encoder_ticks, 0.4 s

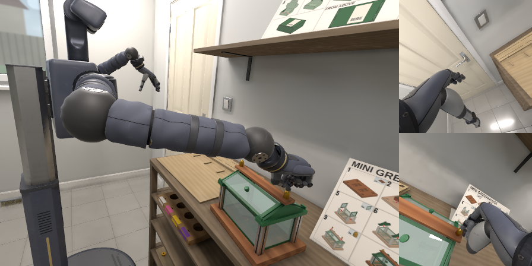R joints 94 107 -102 81 121 -29 -30, 425 -703 219, 36 1 -93, 91 -24 35, 0, tips 21 44 80, 17 47 124, 6 44 74, -10 40 66, -22 38 60. L joints 102 67 -68 125 81 -94 56, 454 263 388, 0 0 -100, -100 0 0, 96, tips 15 12 123, 21 -106 124, 4 -106 125, -13 -107 122, -28 -104 102. Torso joints 775. Base. Camera -79 -930 484, 60 75 -26, 79 -61 8
3119,3268,885,2971,3421,1720,1706,0,21,44,80,17,47,124,6,44,74,-10,40,66,-22,38,60,3211,2806,1269,3470,2973,975,2688,96,15,12,123,21,-106,124,4,-106,125,-13,-107,122,-28,-104,102,775,0,0,2048

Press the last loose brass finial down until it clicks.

3103,3269,911,2977,3397,1703,1732,0,21,44,80,17,48,124,6,44,74,-10,40,66,-22,38,60,3213,2803,1269,3468,2974,972,2689,96,15,12,123,21,-106,124,4,-106,125,-13,-107,122,-28,-104,102,774,0,0,2048
